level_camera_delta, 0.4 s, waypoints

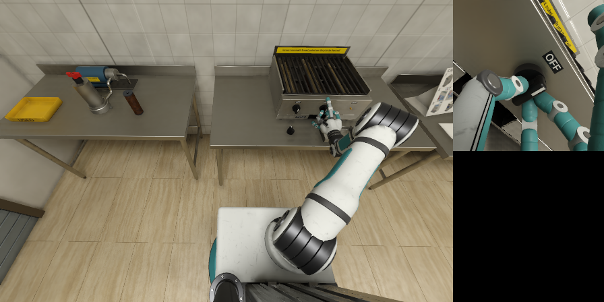R 553 685 701, 3 0 100, 100 0 -3, 13, tips 0 -14 146, 89 -29 145, 7 12 146, -7 12 146, -90 -29 145. Base. Camera 803, 0 84 54, 100 0 0

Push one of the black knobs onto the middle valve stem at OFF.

R499494460500500500515t500492500i518494489m505505500r496505500l484495491
